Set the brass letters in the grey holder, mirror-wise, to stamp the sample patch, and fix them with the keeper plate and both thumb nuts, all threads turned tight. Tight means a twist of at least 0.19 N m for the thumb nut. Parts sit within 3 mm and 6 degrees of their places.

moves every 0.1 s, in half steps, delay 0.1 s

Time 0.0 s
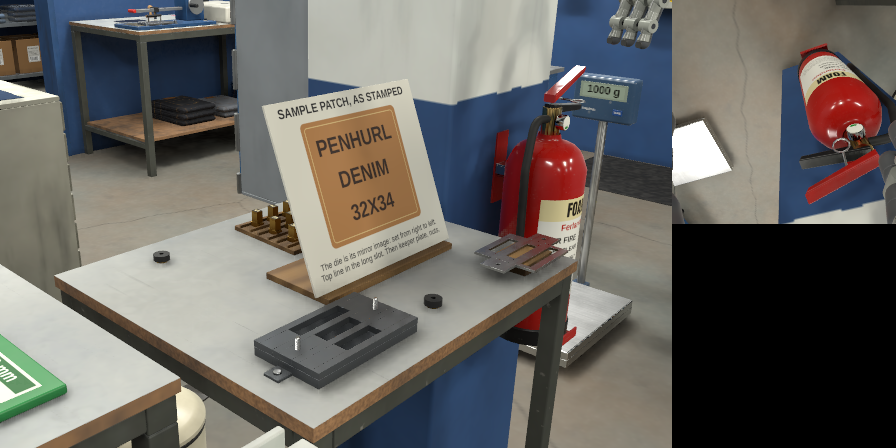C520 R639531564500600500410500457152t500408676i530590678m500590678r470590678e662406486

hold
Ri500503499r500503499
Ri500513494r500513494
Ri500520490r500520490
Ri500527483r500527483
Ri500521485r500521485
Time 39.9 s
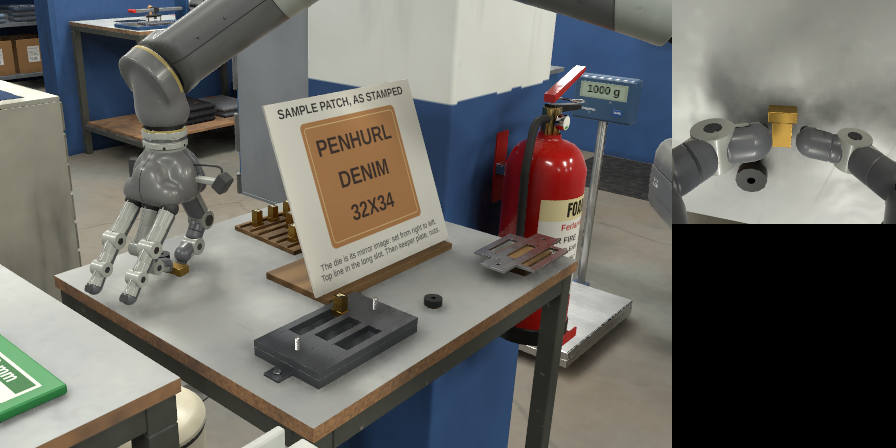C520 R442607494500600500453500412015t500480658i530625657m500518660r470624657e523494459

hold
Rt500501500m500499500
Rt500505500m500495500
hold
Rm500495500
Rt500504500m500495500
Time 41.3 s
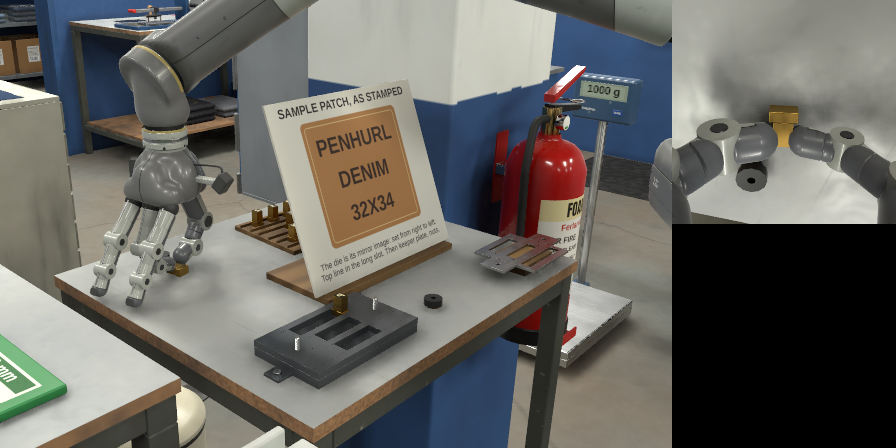C520 R442607494500600500453500412007t500483658i530614665m500513660r470614665e523494459

R500496500
R500492500
R500482500
R500472500
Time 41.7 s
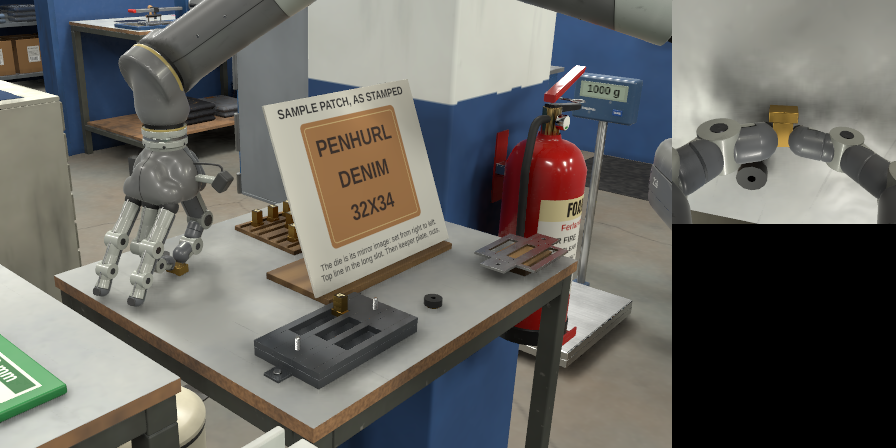C520 R442606494500600500453500412007t500483658i530612667m500513660r470611667e524493459

R500466500
R500466500
R500476500
hold
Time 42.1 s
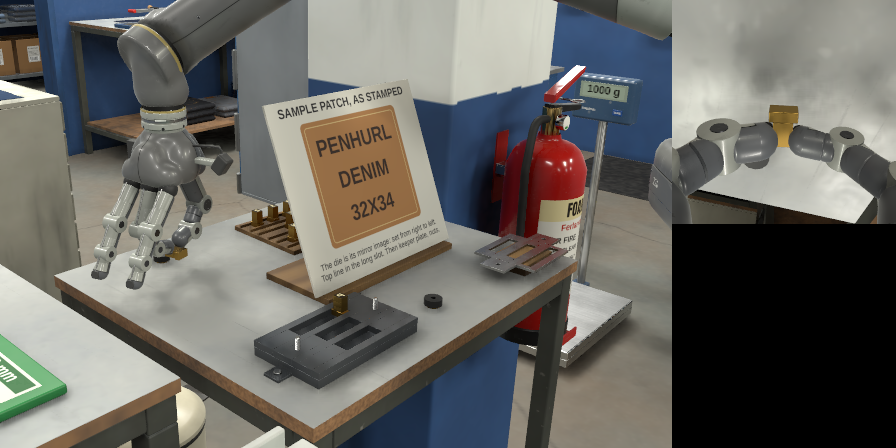C520 R442599494500600500453500412007t500483658i530612667m500513660r470611667e525489459

hold
R500488500500506500500
R502478502500514500500
R504478504500522500500
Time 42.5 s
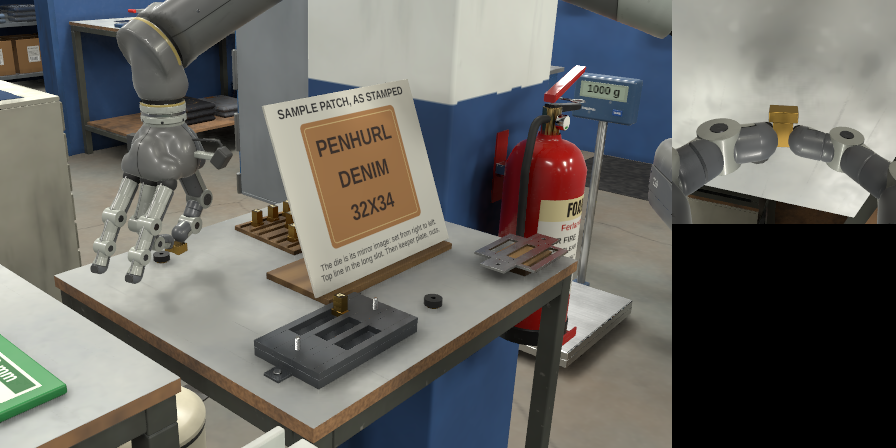C520 R442597494500600500450500414007t500483658i530612667m500513660r470611667e525487458

R508486508500530500500
R510490510500534500500
R510490510500534500500
R512490510500534500500
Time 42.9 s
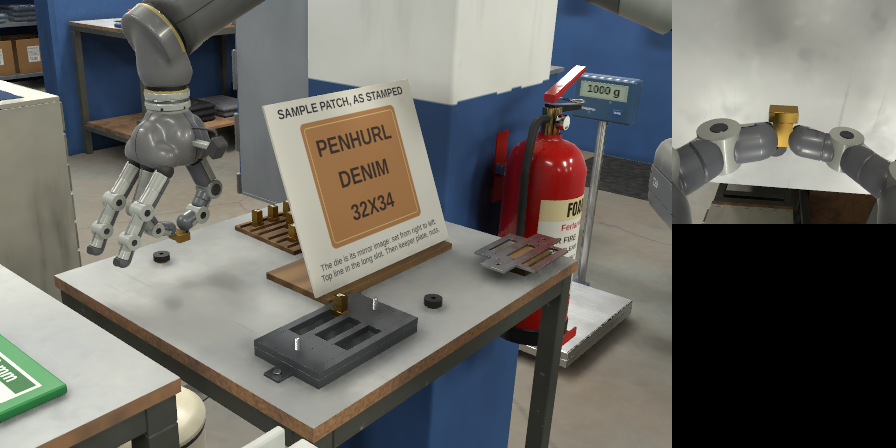C520 R444594496500600500431500428007t500483658i530612667m500513660r470611667e526485457

R512494510498534498500
R512498510498532500500
R510504512500532500500
R510506510500534500500
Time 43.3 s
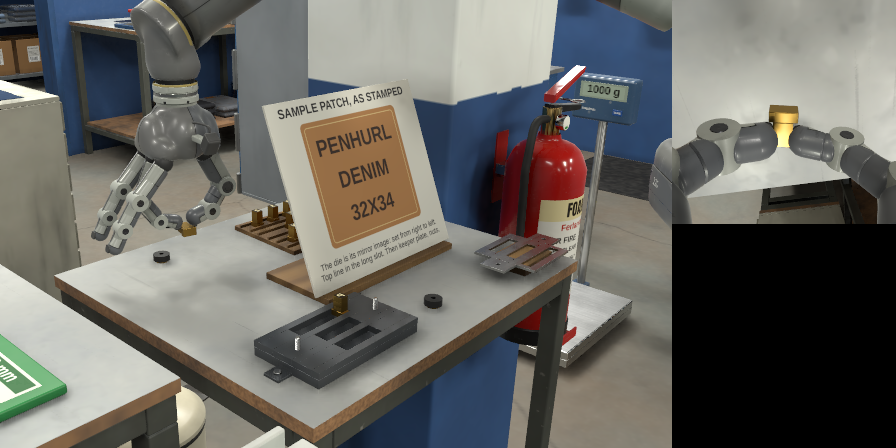C520 R447593498500600499415499448007t500483658i530612667m500513660r470611667e527483457

R510510510500534500500
R510510510500534500500
R510508510500532500500
R512508510500532500500
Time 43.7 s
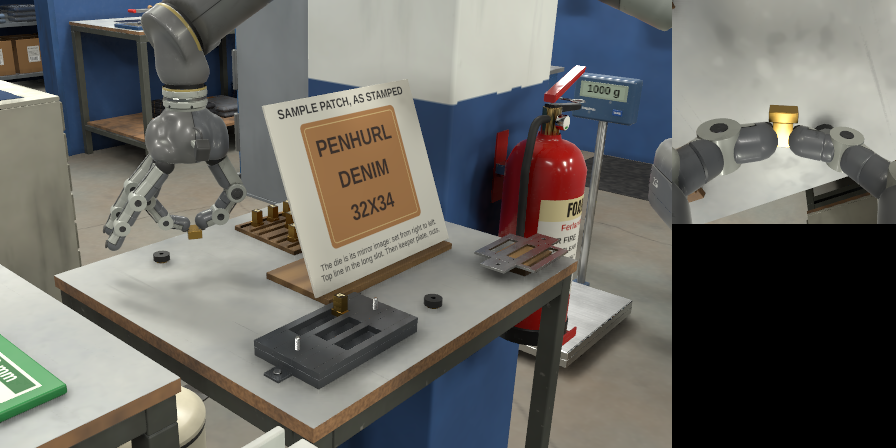C520 R449595500500600499404500473007t500483658i530612667m500513660r470611667e526483457

R512508512500534500500e498500492
R510508512498534500500e500502492
R510508510498534500500
R510510508500534500500
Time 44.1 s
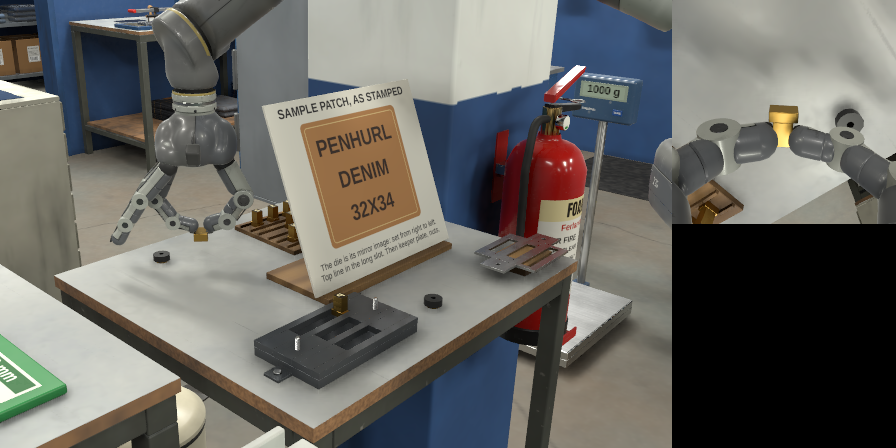C520 R451597503499600499400499499007t500483658i530612667m500513660r470611667e526484456

R510512508500532502500
R508514508500532502500
R506514506500532500500
R504520502500520500500
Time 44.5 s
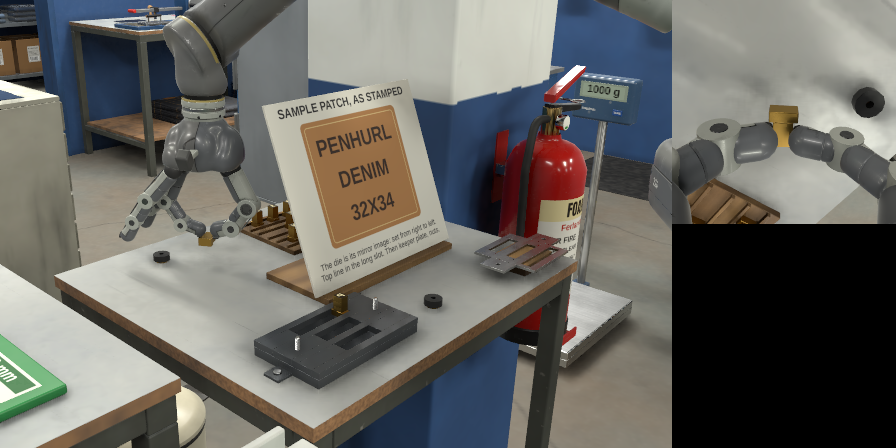C520 R453600504498600499403499525007t500483658i530612667m500513660r470611667e525484455

R502522502500506500500
R502514502
R500504500500500500500
hold
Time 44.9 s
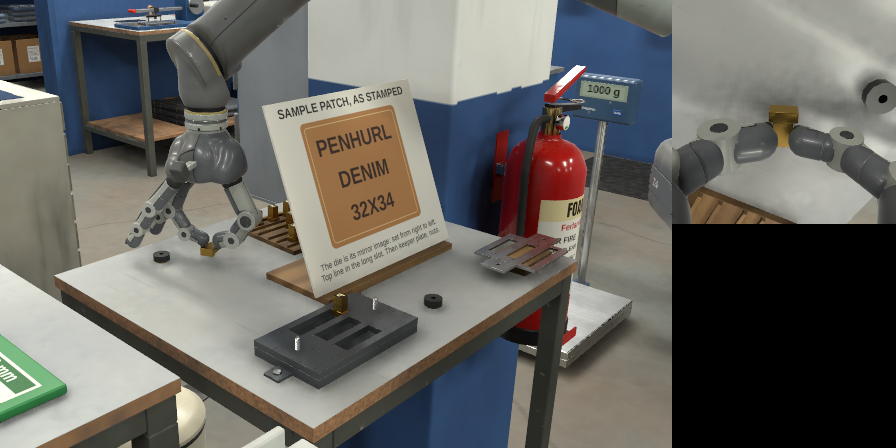C520 R454604505499600499405499531007t500483658i530612667m500513660r470611667e525486455

hold
R500508500
R500516500
R500516500
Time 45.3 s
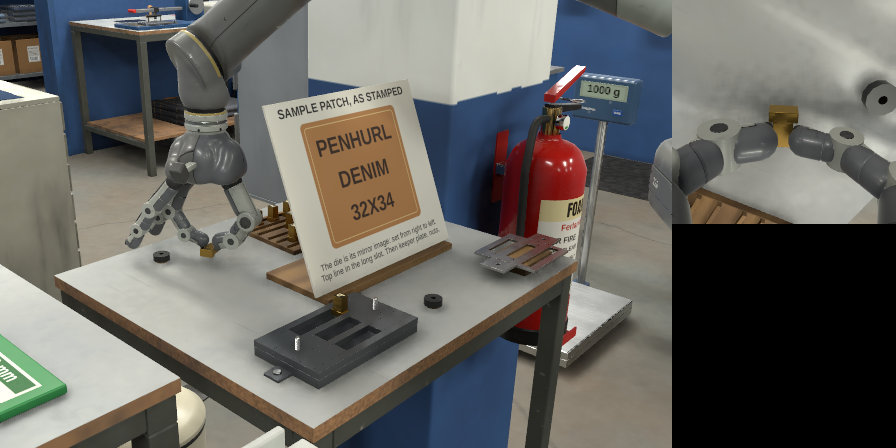C520 R454605505499600499405499531007t500483658i530612667m500513660r470611667e524487455

R500510500
hold
hold
hold
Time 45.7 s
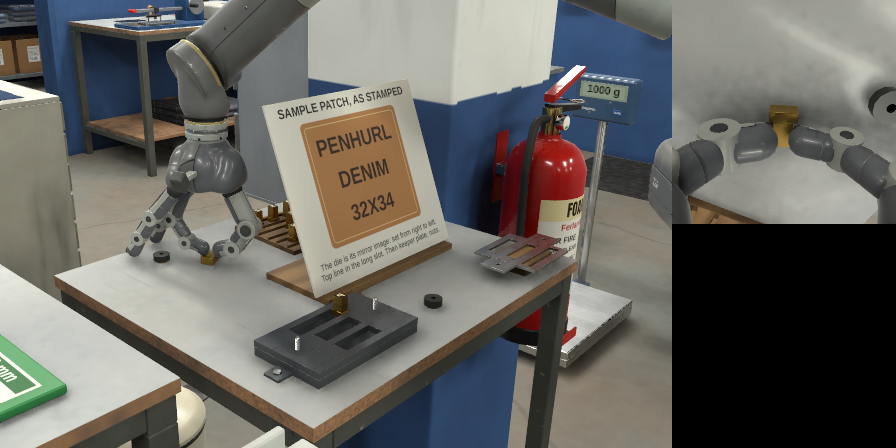C520 R454607505499600499405499531007t500483658i530612667m500513660r470611667e524488455

R500500502t500501499m500498499
Rt500499500m500499500
Rt500498500m500502500
Rt500497500m500503500
Rt500497500i500504497m500505500r500504497
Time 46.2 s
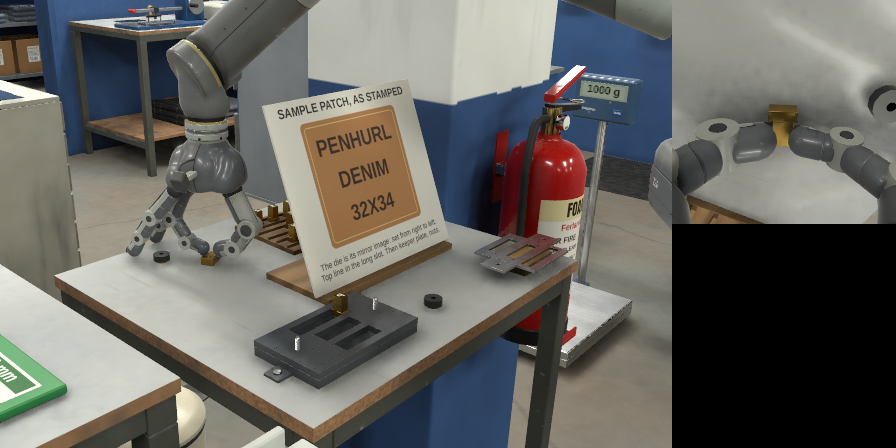C520 R454607505499600499405499531009t500482658i530612667m500515660r470611667e524488456

Ri500508494r500508494
Ri500510493r500510492
Ri500508494r500509493
R500496500i500505496
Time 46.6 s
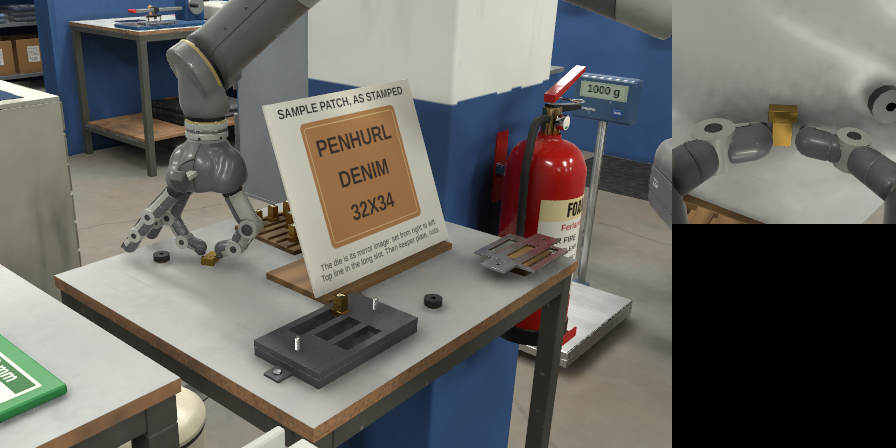C520 R454607505499600499405499531015t500480658i530622660m500518660r470621660e524488456

R500492500i500503498r500503497
R500486500498502502500r500502499
R500478500494502504500
R502476504486500506500i500501499
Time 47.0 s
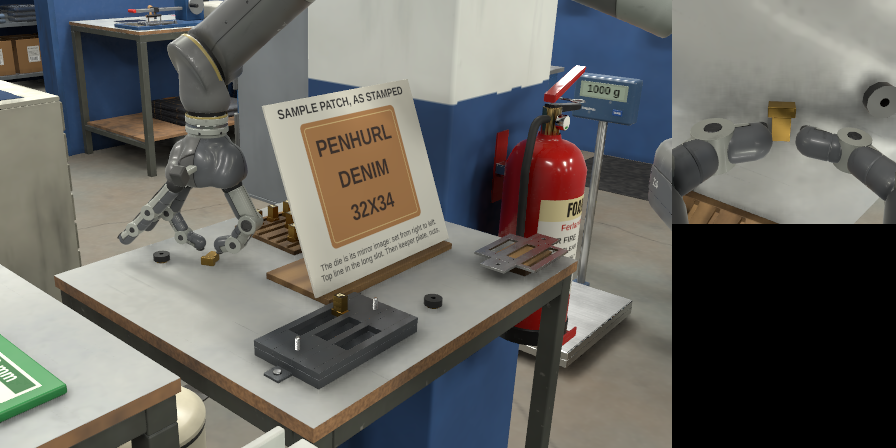C520 R453604505497600497405498532015t500480658i530623658m500518660r470625657e525486456

R504478508478498511500
R506486512475500515500i500502498
R506496514475500515500
R504506510480500511500
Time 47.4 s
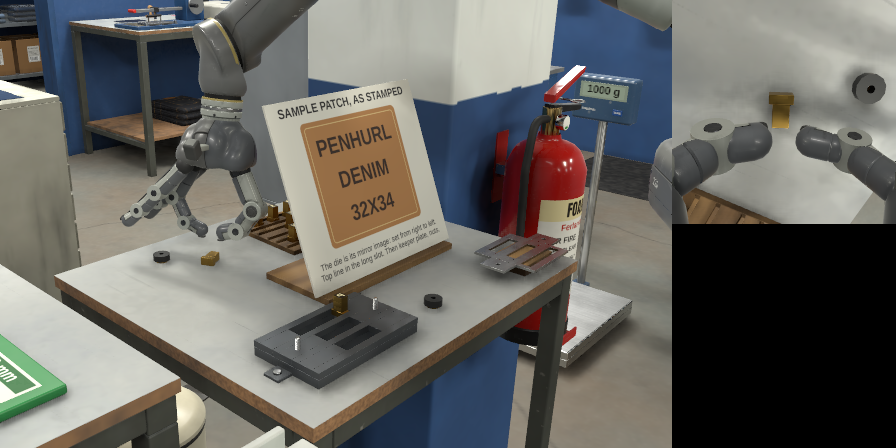C520 R454601507487597480405494532015t500480658i530623659m500518660r470625657e531484468

R502516504490500506500
R500516498
R500508500
hold
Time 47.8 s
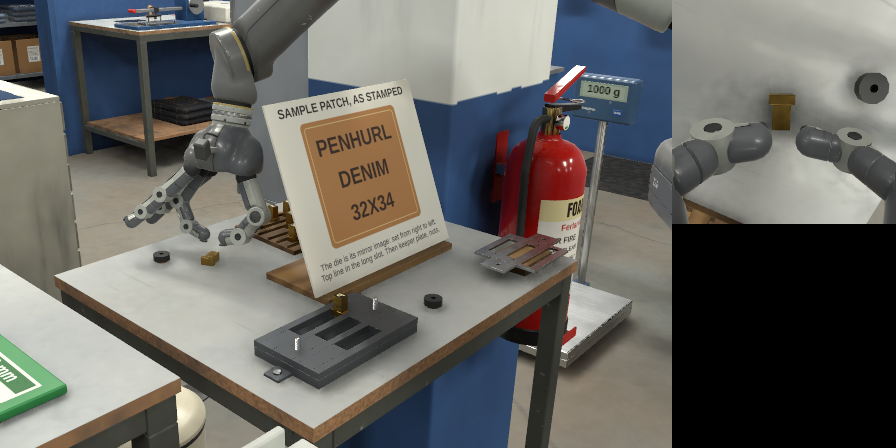C520 R454603507485596476405493532015t500480658i530623659m500518660r470625657e532486471

hold
hold
R500500498506500496500
R500502498514500492500
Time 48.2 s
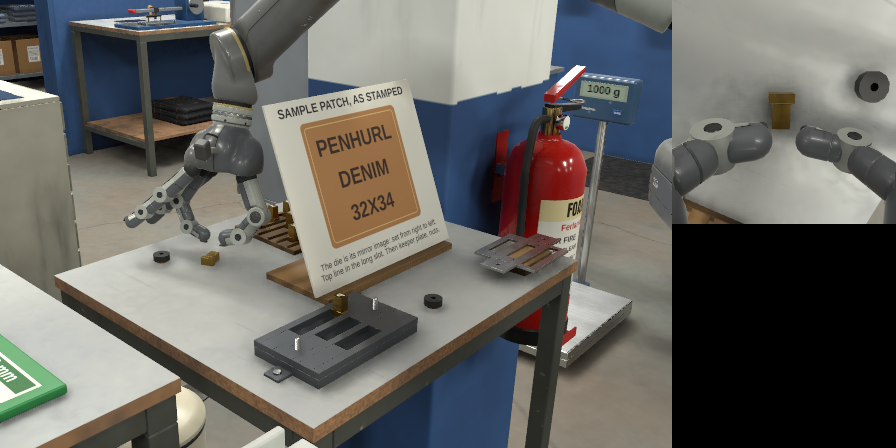C520 R455603507486596478405493532015t500480658i530623659m500518660r470625657e531486470

R498502496516498489500
R498502496516498489500
R500508498
R500510500504500498500
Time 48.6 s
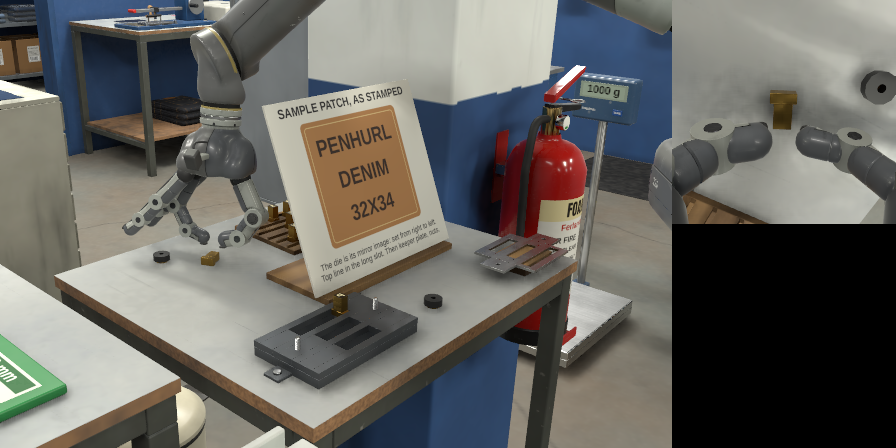C520 R454604507492599487405496530015t500480658i530623659m500518660r470625657e528486464

R500510500
R498508500
R500504498
hold
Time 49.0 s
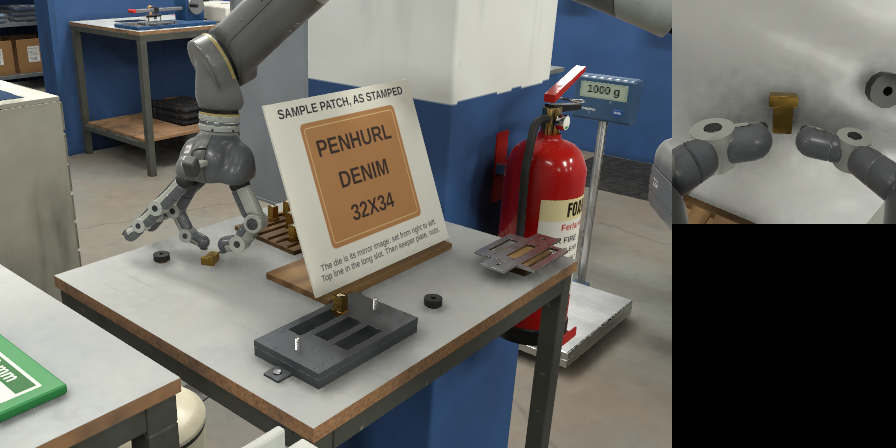C520 R454606507493599488405497530015t500480658i530623659m500518660r470625657e527487464

hold
R500500500
Rt500504500i500502498m500495500
Rt500505500
Rt500505500m500495500
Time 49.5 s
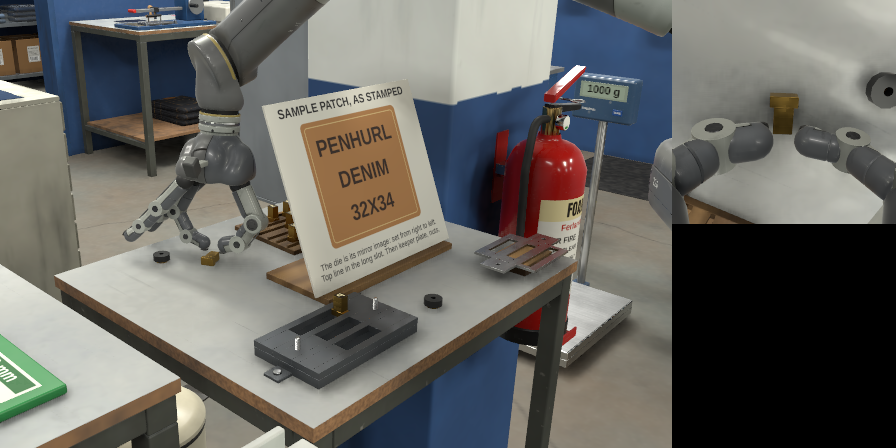C520 R454606507493599488405497530009t500482658i530622659m500515660r470625657e527487464

Rt500504500m500494500
Rt500504500m500495500
Rt500504500m500494500
Rt500504500
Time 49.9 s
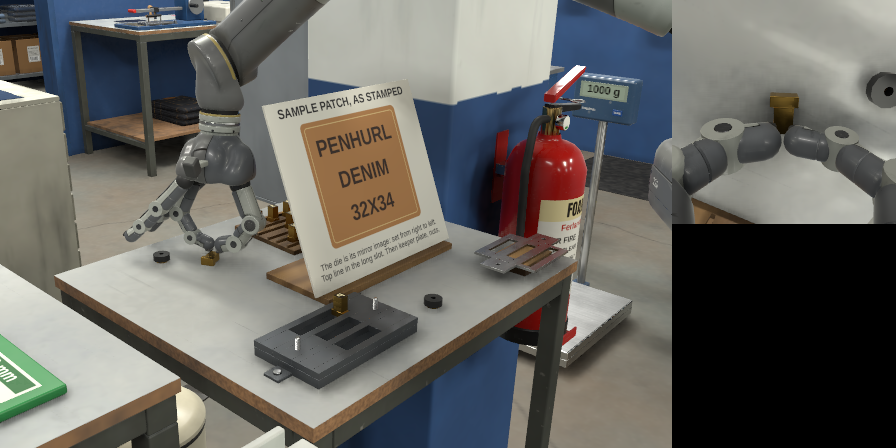C520 R454606507493599488405497530000t500487658i530622659m500509661r470625657e527487464

Rt500500499m500499499
Rt500501499i500501499m500497498r500497503
Rt500502499i500499500r500495504
Rt500502499i500499501
Rm500497499r500497502
